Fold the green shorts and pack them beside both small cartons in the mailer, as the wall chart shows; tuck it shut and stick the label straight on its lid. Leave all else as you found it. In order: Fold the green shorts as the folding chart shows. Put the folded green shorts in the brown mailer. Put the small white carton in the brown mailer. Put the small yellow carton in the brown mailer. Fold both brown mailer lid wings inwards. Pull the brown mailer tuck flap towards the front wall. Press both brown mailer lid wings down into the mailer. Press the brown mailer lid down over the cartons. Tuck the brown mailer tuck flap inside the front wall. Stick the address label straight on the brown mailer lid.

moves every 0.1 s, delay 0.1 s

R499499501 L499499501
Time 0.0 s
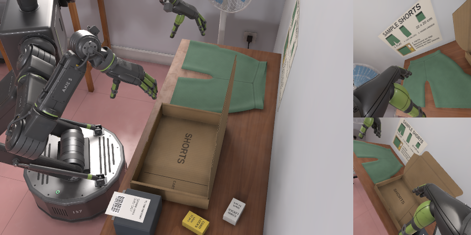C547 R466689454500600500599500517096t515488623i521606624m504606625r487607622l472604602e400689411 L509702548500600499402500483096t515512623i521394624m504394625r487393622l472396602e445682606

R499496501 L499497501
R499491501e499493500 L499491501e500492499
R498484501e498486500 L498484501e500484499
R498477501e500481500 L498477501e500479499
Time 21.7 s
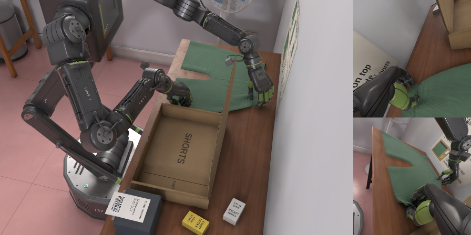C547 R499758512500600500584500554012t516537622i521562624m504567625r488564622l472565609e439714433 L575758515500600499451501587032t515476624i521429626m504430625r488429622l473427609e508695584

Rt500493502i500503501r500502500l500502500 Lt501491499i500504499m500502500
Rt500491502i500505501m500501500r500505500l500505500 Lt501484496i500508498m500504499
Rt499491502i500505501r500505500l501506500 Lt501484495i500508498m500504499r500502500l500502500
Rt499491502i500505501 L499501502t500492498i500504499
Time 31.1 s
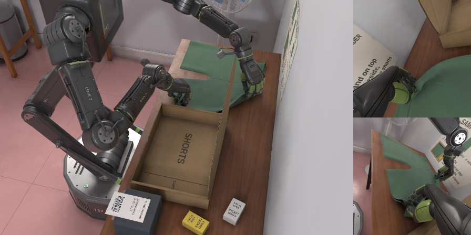C547 R500753512500600500584500554000t518543622i526558626m504558625r488552622l472553609e442713433 L569753523500600500447500585000t518450619i527440626m504445623r488447621l472445609e507697601

R501479507501499499500e512494501 L500486502t501479488r500501500
R502479509501499499500 L501485502l500501500
R502479511501498499500 L502485503i495524490
R502479513501498498500 L502486503m501507497
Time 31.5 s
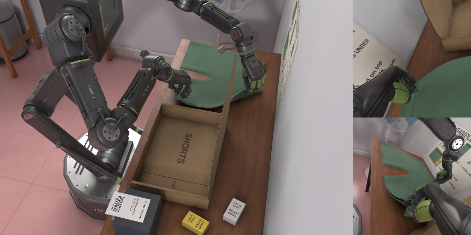C547 R501744516502600501583498555000t518543622i526558626m504558625r488552622l472553609e447711434 L569748524500600500447500585000t517449619i525439626m504445624r488448621l473446609e508695602

R503480514501498498500 L502487504501500501500
R503481516501498498500 L503487505501501501500i490519492r500501500
R504482517502498498500 L504487505t502479488
R504482519502497497500 L504488507
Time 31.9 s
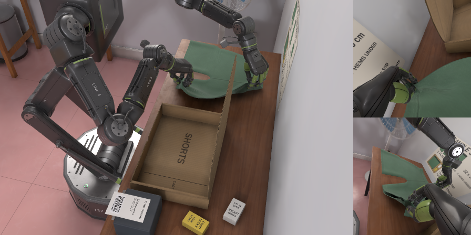C547 R502736523505600503581494558000t518543622i526558626m504558625r488552622l472553609e454711439 L571742525499600501448499585000t515448619i524441626m504444624r488448621l473446609e509692602

R504484520502497497500 L504488508t505480489i498523490l500501500
R505485521502497497500 L504489508501501500500m502509496
R505486522502497497500 L505490509i500524490
R505487523502496497500 L506491510m502510496r500501500e503493502
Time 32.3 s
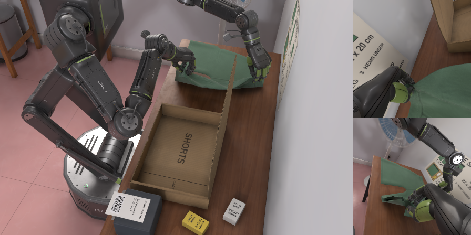C547 R505729532509599507578489561000t518543622i526558626m504558625r488552622l472553609e461711446 L573738529499600502449498586000t513447619i520439627m502443625r488449621l473447609e510690604

R506488523503496497500 L506492511e504492502
R506489524503497497500 L507492511500501500500
R506490525503497496500 L507493512
R506492525503496496500 L507494513501501500500
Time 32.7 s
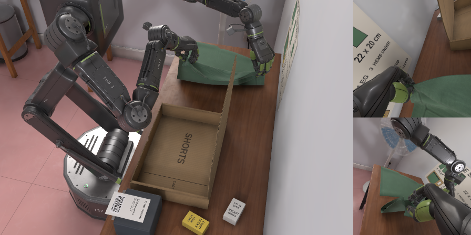C547 R508724542513599511574483565000t519543622i526558626m504558625r488552622l472553609e467711454 L577735534499600502449498586000t512448619i519439627m502442625r488449621l473447609e511687606

R506493525503496497500 L507495513
R506495526503496497500 L507496513
R506496526504496496500 L507497514501501501500
R506498526504496496500 L507497514
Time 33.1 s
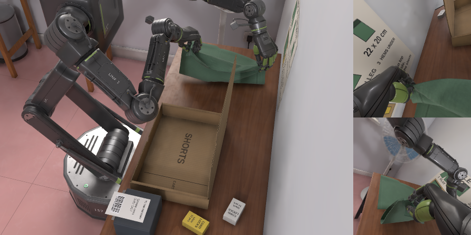C547 R511722553516597515570478568000t519543622i526558626m504558625r488552622l472553609e470711461 L580734539499600503450497586000t512448619i519439627m502442625r488449621l473447609e511686606

R506499526503496497500 L507498514
R506500525503496497500e507499516 L507500515501501500500
R506502525504496497500e505500514 L506501516
R506504524504497497500 L504501515
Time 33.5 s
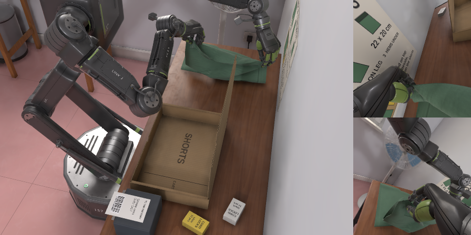C547 R514722565520596521564471571000t519543622i526558626m504558625r488552622l472553609e473712468 L584734546498600504451496587000t512448619i519439627m502442625r488449621l473447609e512685607

R505504522504497497500 L503502515
R502502513 L501501509
hold
hold
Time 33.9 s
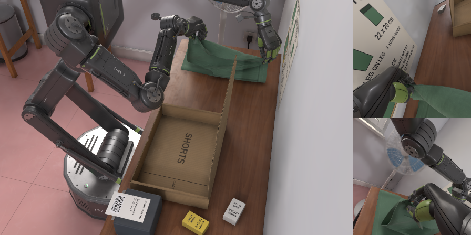C547 R517724574522594526560466572000t519543622i526558626m504558625r488552622l472553609e473713474 L585735552498600504452495587000t512448619i519439627m502442625r488449621l473447609e511685608

L499499499501501500500
hold
R499499500 L499498499500500500500
hold
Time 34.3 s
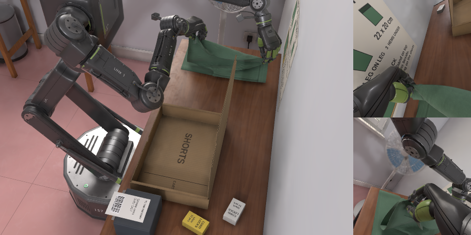C547 R517724574522594526560466572000t519543622i526558626m504558625r488552622l472553609e473713474 L585735552497600505452495588000t512448619i519439627m502442625r488449621l473447609e511685608

hold
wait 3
R497500498 L498500498
R496502496500499500500 L498501497
R495504495 L498502496
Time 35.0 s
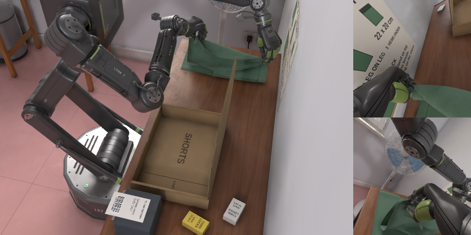C547 R517724574522594526560466572000t519543622i526558626m504558625r488552622l472553609e473713473 L585735552497600504452495588000t512448619i519439627m502442625r488449621l473447609e511685607

R495505494 L498503496
R495506494 L498504496
R495507495 L498504496499499499500
R495507496500499500500 L498504497
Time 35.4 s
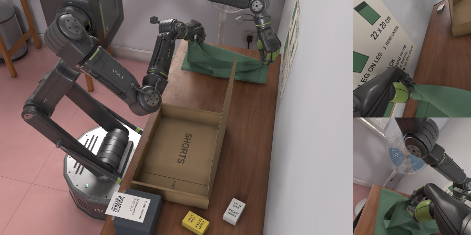C547 R515727572522594527560466573000t519543622i526558626m504558625r488552622l472553609e470715471 L585737550497600504452495588000t512448619i519439627m502442625r488449621l473447609e511686607

R496508497 L499504498
R497509499500499500500 L499505498
R498510500500499500500 L499506499499499499500
R499510503 L500506502
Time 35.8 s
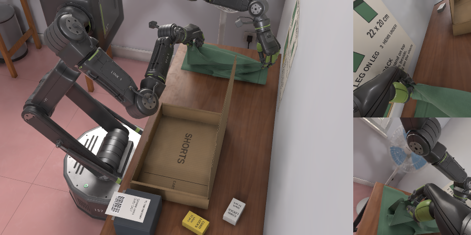C547 R514731571521594527559466573000t519543622i526558626m504558625r488552622l472553609e469716470 L585740549498600504451496587000t512448619i519439627m502442625r488449621l473447609e511687606

R501511507501499499500 L501507505499500499500
R502511511502498499500 L502507507498500499500
R502511513501498499500 L502508509498499499500
R502511514501498499500 L502507510498499498500
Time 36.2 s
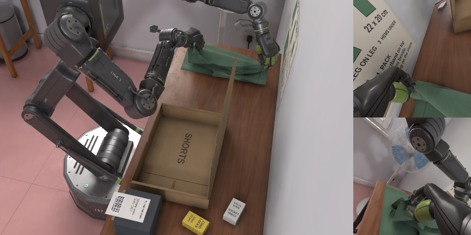C547 R516737574522594528557465574000t519544622i526558626m504558625r488552622l472553609e468718473 L586744552499600501451499587000t512448619i519439627m502442625r488449621l473447609e510690608

R503511515502498499500 L502507511498499498500
R504511515502498499500 L503506511498499499500
R504510516502498499500 L503506511498499499500
R504510516502498499500 L503506510
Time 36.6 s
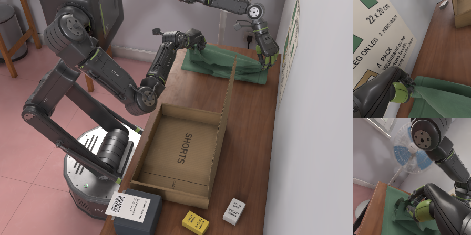C547 R517742580522593530555463575000t519544622i526558626m504558625r488552622l472553609e468719477 L587747557501600498449502586000t512448619i519439627m502442625r488449621l473447609e509691609

R504510517502498499500e504498514 L503506512498499499500
R505509517501498499500e509493513 L502504511498499498500
R505507517501498499500e512489512 L502504511
R504507516501498499500e513487511 L502503510499500499500
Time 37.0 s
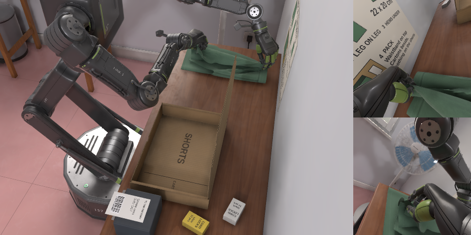C547 R521747589522592532552461576000t519544622i526558626m504558625r488552622l472553609e471717484 L589751562503600495448506586000t512448619i519439627m502442625r488449621l473447609e507693611

R504506514501498499500e513486511 L502502509498499499500
R504505513e509490512 L501502508
R503504512501499500500e506494513 L501502508499499499500
R502504511500498500500e504496512 L501501507
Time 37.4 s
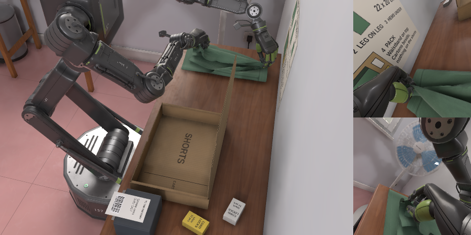C547 R523751595523591534550459577000t519544622i527558626m504558625r488552622l472553609e474713488 L590753567504600493448508585000t512448619i519439627m502442625r488449621l473447609e507694611

R502503509e503496512 L501500506499500499500
R502502508501499500500 L500500505499500499500
R502502507501499500500 L500500504
R501501506 L500500504500499499500
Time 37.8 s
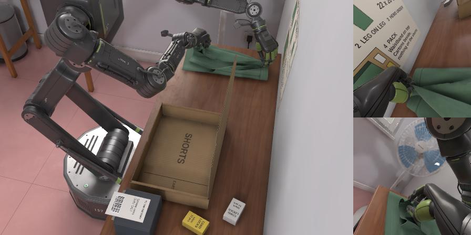C547 R524753599522591534549459577000t519544622i526558626m504558625r488552622l472553609e475712493 L591754570505600492448510585000t512448619i519439627m502442625r488449622l473447609e507694611

R500500505 L499499502
L499499501
R499499501
hold
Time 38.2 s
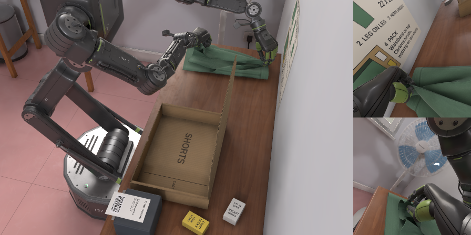C547 R525753601522591534548459578000t519544622i526558626m504558625r488552622l472553609e475711494 L592754571506599492447510584000t512448619i519439627m502442625r488449622l473447609e507694612

hold
R497495497 L497497497
R496491494499500500500 L496495495
R496489492 L496494493
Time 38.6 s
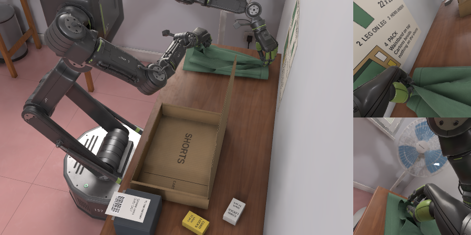C547 R525753600522591535548459578000t519544622i526558626m504558625r488552622l472553609e475711494 L592754570506599492447510584000t512448619i519439627m502442625r488449622l473447609e506694612

R496489491500501501500 L496493492500500501500
R495488490500501501500 L495493492501500501500
R495486490499501500500 L495492491
R495486488499501500500e507492488 L495492491
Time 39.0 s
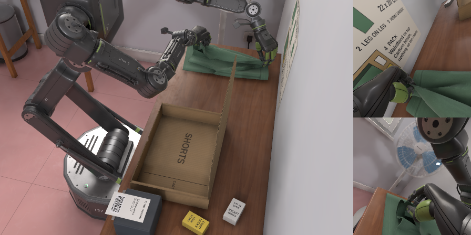C547 R523747596521592533549460577000t519544622i527558626m504558625r488552622l472553609e476711488 L590751567505600492447509584000t512448619i519439627m502442625r488449621l473447609e506694614

R494486487499501501500e510487485 L494492491501500500500
R494486486499501501500e508489486 L494493490e502495501
R494485486499501501500 L494493489501501501500
R494485484499502501500 L494492489
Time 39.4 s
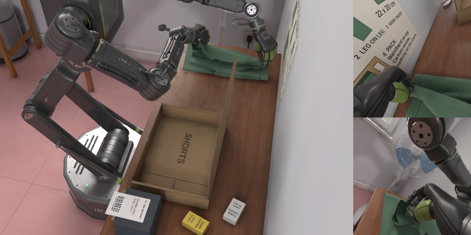C547 R522742591521592532551462577000t519544622i527558626m504558625r488552622l472553609e479708483 L588749564505600493447508584000t512448619i519439627m502442625r488449621l473447609e506693615

R494486483499502501500 L494493488
R493487482499501501500 L494494489501500500500
R493489481499502501500 L493494488
R493491480498502501500 L493495487501501501500
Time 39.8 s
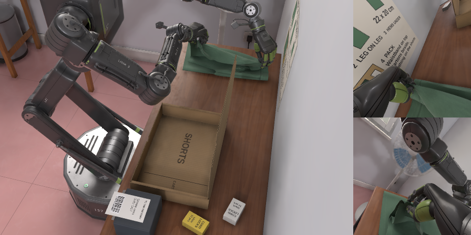C547 R519736583521593530554464576000t519544622i527558626m504558625r488552622l472553609e479706475 L586746558504600495448507585000t512448619i519439627m502442625r488449621l473447609e506693615

R492494479498502501500 L493497488
R492495477498502501500 L493498486501500501500
R492497474498502502500 L493500485
R491498469498503502500e495496474 L493500484501501500500
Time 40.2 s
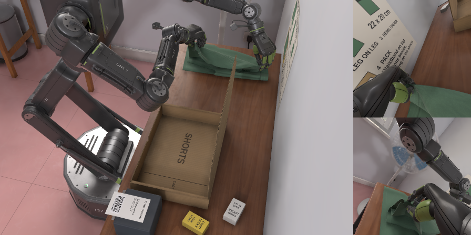C547 R516734575520594526557467575000t519543622i527558626m504558625r488552622l472553609e477706469 L584746553502600496448505585000t512448619i519439627m502442625r488449621l473447609e507693614

R489498466498503502500e493495472 L492501484502501501500
R489498465497503502500e491495472 L491502483
R490497466497503502500e490494473 L492502483501500500500
R490498468497503502500e490494474 L493503486502500500500
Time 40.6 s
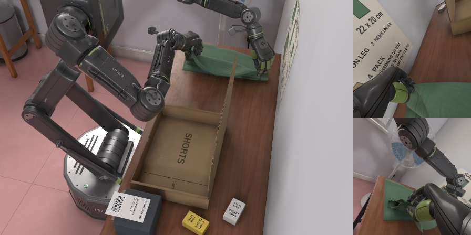C547 R512733558519596522562472573000t519543622i527558626m504558625r488552622l472553609e473704453 L580747545501600498449502586000t512448619i519439627m502442625r488449621l473447609e507693610

R491498471498503502500e490494477 L493502487
R492499478498502502500 L494501490501501501500
R494499485 L496501493
L498500498
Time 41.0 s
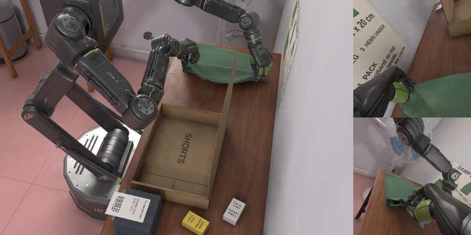C547 R508733547517597518565475572000t518543622i527558626m504558625r488552622l472553609e469702445 L578748540500600500450500586000t512448619i519439627m502442625r488449621l473447609e508694607

R499500502 L499499502
R500501511501499499500 L501498506
R502502517501497499500 L502498509499500499500
R503503520501497499500 L503498511
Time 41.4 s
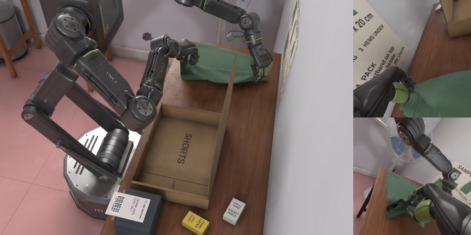C547 R509734549517597519564475572000t518543622i527558626m504558625r488552622l472553609e470703448 L578748542500600500450500586000t512448619i519439627m502442625r488449621l473447609e508694609

R504503523502496498500 L504499513499500499500
R504504524502496498500 L504499513
R504504523502497498500 L503498512499500499500
R504504521502497498500 L503498511
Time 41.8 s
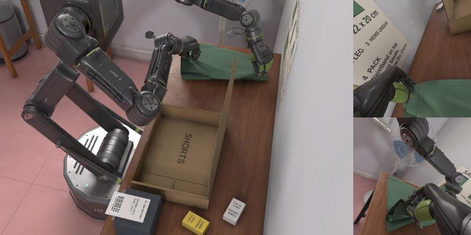C547 R511735558518596522560472575000t519543622i527558626m504558625r488552622l472553609e472705454 L580749547501600498450502586000t512448619i519439627m502442625r488449621l473447609e507694610

R504504520502497499500 L502499510499500500500
R504505518502497499500e506500514 L502499509499500500500
R503505517502498499500 L502499508499500499500
R503505516502498499500 L501500507499500499500
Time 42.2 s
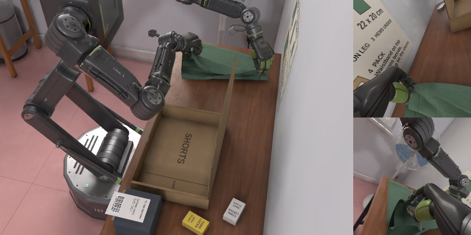C547 R513738567518595525556469577000t519543622i527558626m504558625r488552622l472553609e475706461 L582749551502600497450504586000t512448619i519439627m502442625r488449621l473447609e506694613

R503506516501498499500 L500501507499500499500
R503506516501498499500 L501501507499500499500
R503507515501498499500 L501501507
R503507514501499499500 L501501506499500500500
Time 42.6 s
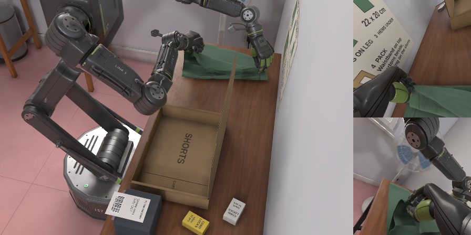C547 R515742576518594527553467578000t519543622i527558626m504558625r488552622l472553609e476708469 L583749555503600495450506586000t512448619i519439627m502442625r488449621l473447609e506695614

R503507514502499499500 L501501505
R503507513501498499500 L500501504499501499500
R503507512501498499500 L500502505
R502507512 L500502505
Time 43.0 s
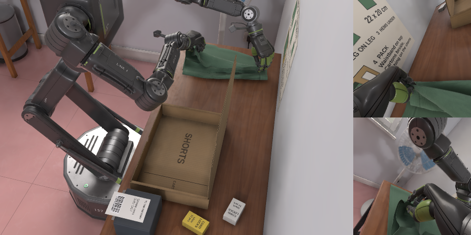C547 R517745582519594529550465579000t519543622i527558626m504558625r488552622l472553609e477709475 L584751558504600493451507587000t512448619i519439627m502442625r488449621l473447609e505696615

R502507511501499499500 L500502504499500499500
R502506511i493480491 L500502504
R502506510 L500502504
R501505510501499500500 L500501503
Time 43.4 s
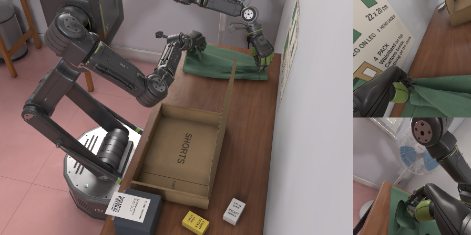C547 R518749588519593530549464579000t517544622i522559626m504558625r488552622l472553609e476710481 L585752560504600492451509587000t512448619i519439627m502442625r488449621l473447609e505696615

R501505508i500478491 L500501502499500500500
R502505507501499499500 L499501502
R501505507 L499501502499501499500
R500504506 L500500502
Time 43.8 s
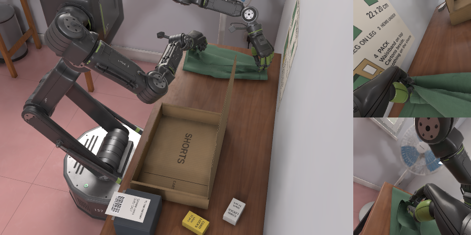C547 R520752591519593532548463580000t518544622i524558626m504557625r488552622l472553609e476711484 L585754561504600491451510587000t512448619i519439627m502442625r488449621l473447609e504697615

R500503505 L499500502
R500501503
hold
L499499499
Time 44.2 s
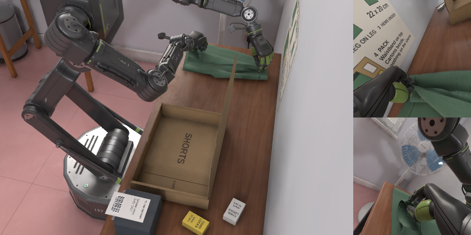C547 R520753594519593532548463580000t518544622i525558626m504557625r488552622l472553609e476711486 L585754562505599491452510587000t512448619i519439627m502442625r488449621l473447609e504697615

hold
hold
L499498499
L499498498
R498498499 L499498497
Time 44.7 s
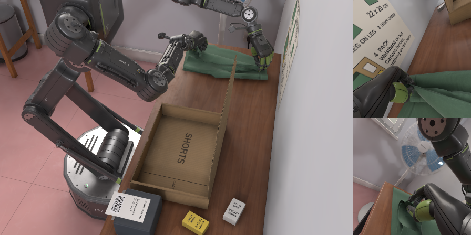C547 R520753594519593532548463580000t518544622i525558626m504557625r488552622l472553609e476711486 L585754562505599491452510587000t512448619i519439627m502442625r488449621l473447609e504697615

hold
R499499499
hold
hold
R499499502500499500500 L501498502
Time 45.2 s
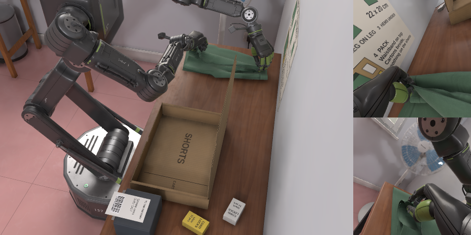C547 R520753593519593532548463580000t518544622i525558626m504557625r488552622l472553609e476711486 L585754562505599491452510587000t512448619i519439627m502442625r488449621l473447609e504697615

R499499505 L503498505
R499499506 L503498506499500499500
R499499505501499500500 L503498506
R499499505 L502499506
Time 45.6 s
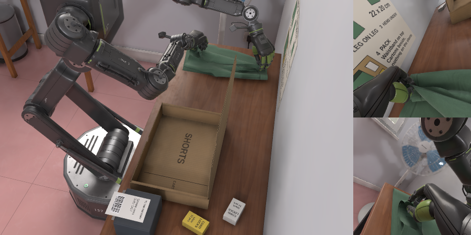C547 R520753595519593532547463580000t518544622i525558626m504557625r488552622l472553609e477710488 L587754564506599490452511587000t512448619i519439627m502442626r488449621l473447609e505697614

R499499505 L502498505
R499500504 L502498505
R499499503500499500500 L502498504499499499500
R498499502 L501499504
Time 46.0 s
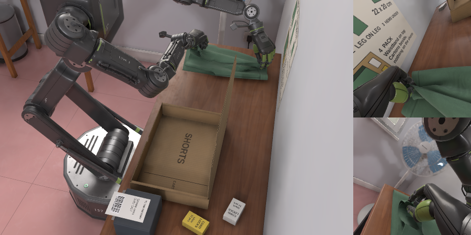C547 R521754598519593532546463581000t518544622i525559626m504557625r488552622l472553609e477710490 L588754567506599490452512587000t512448619i519439627m502442626r488449621l473447609e505696614

R498499502 L501499505500500500500
L500498504500500500500t506488494i501520492m503508496r500498500l500498500
L499498503500499500500t504506502i501508497m502502499r500492500l500495500
L498499503500498500500t502520505i500499498m502496499r500489500l500493500
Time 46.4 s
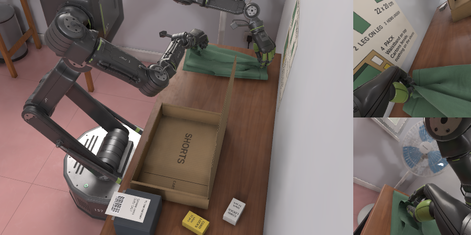C547 R521754598519593532546463581000t518544622i525558626m504557625r488552622l472553609e477709491 L589754569506599489451512586000t514448619i522440627m503441626r488447621l473445609e505696614

L498499503500498500500t501521506l501494500
L498499504500498500500t502523504i499493499m501493499r500491500l500493500
L498499505500498500500t501514501i500492500m500493500l500493500
L498499505500498499500t500505500i500493501m500494501l499493500
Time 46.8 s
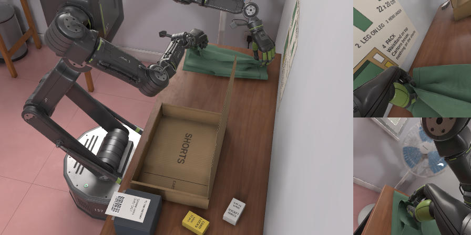C547 R521754598519593533546463581000t518544622i525558626m504557625r488552622l472553609e477709491 L588754571506599489449512585021t515472625i521437624m504436625r488436621l473438609e504696616

L499498506i500494501m500495501r500498500l500494500e500497505
L499498507500499500500t500498500m500497500
L499498507500498500500t500499500i500497500m500498500r500499500l500498500
L499499507500498500500i500499500r500499500
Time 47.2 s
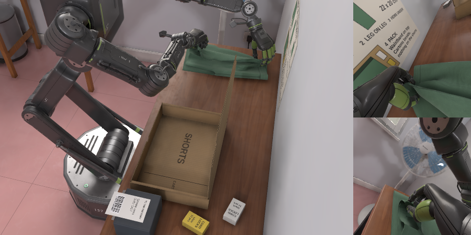C547 R521754598519593533546463581000t518544622i525558626m504557625r488552622l472553609e477709491 L589754573507599489447513584029t515474625i521430625m504430625r488433621l473431609e504696618

L499498508t500501500i500501500m500501500r500499500l500499500
L499498508500499500500i500502500m500502500r500499500
L500499509500498500500r500499500l500499500
L500499509t500501500r500499500l500499500
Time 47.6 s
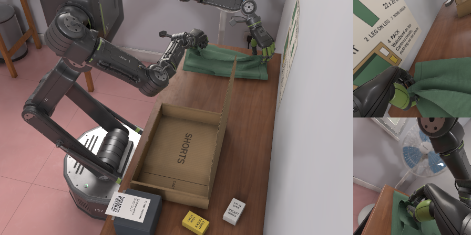C547 R521754598519593533546463581000t518544622i525558626m504557625r488552622l472553609e477709491 L589754577507599489445513583028t515474624i521431625m504431625r488432621l473430609e503696620

L500498510500499499500t500501500m500499500r500499500l500499500
L500498511499498499500m500499500r500499500l500499500
L500499510
L500499506
